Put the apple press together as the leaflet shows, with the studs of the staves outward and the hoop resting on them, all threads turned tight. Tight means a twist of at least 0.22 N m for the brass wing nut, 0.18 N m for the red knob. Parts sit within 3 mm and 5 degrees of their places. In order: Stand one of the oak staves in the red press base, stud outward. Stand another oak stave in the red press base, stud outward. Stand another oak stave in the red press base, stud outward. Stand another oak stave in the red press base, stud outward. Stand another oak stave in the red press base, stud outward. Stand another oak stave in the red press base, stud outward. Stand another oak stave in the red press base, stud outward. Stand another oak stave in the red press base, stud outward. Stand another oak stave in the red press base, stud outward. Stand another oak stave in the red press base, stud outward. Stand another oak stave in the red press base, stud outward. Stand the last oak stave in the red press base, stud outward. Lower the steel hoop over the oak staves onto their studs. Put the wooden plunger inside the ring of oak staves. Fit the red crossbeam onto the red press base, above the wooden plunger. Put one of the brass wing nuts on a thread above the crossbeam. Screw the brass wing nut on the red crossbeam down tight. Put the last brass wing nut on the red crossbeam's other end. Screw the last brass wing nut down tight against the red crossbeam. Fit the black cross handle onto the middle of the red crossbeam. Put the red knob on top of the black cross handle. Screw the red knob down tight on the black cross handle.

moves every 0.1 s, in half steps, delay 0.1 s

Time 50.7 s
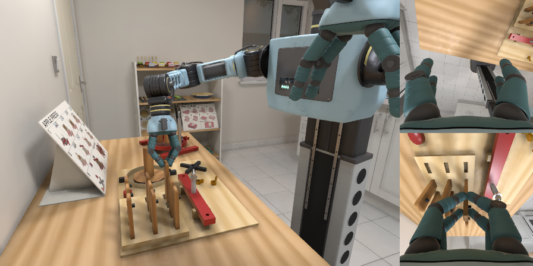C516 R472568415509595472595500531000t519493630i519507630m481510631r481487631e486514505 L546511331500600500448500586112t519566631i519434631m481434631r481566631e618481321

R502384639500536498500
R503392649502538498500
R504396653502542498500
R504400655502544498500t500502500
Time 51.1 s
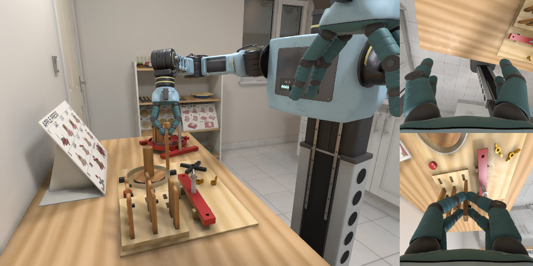C516 R472550435503595470599501514000t519493630i519507630m481510631r481487631e493506524 L546511331500600500448500586112t519566631i519434631m481434631r481566631e618481321

R503404658502546498500
R503408661502548498500
R504412663502550498500
R504416665502550498500e616480569
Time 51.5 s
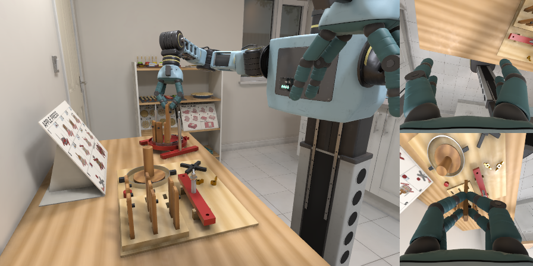C516 R471534459496595470599501489000t519494631i519507630m481510631r481487631e509499542 L546511331500600500448500586112t519566631i519434631m481434631r481566631e618481321

R504422667502550498500t500502499e614492557
R505430669502550498500e610500545
R505438673502550498500e607502536
R504450678502550498500e599504527
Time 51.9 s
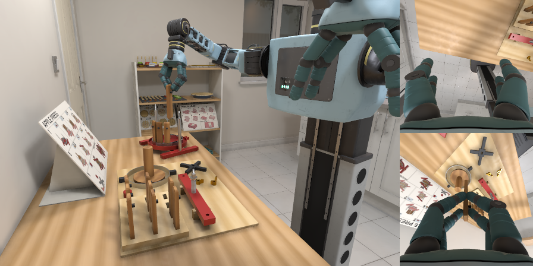C516 R471522485488595472593500463000t519494631i519507630m481510631r481487631e527496552 L546511331500600500448500586112t519566631i519434631m481434631r481566631e618481321

R504462680502548498500e594504519
R505488682502548498500e587506513
R504518678502544500500
R505562657502542500500
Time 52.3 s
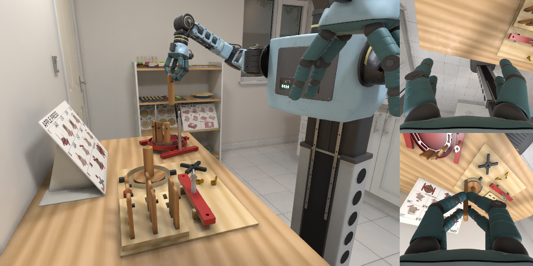C516 R471515512482595475580499440000t519494631i519507631m481510631r481487631e543497556 L546511331500600500448500586112t519566631i519434631m481434631r481566631e617481321

R504602629502538500500
R504640588502532500500e569520499
R505662554502526500500e554522497
R504674528e540524496 Le500500500
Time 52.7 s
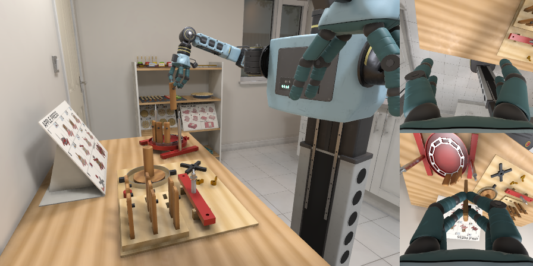C516 R471528534478595479566499425000t519494631i519507631m481510631r481487631e555499556 L546511331500600500448500586112t519566631i519434631m481434631r481566631e617481321

R506672511502510502500e526520496 Le502500500
R507650503e514514498
R506622501e506512499
R506578501e500510500 Le500498500
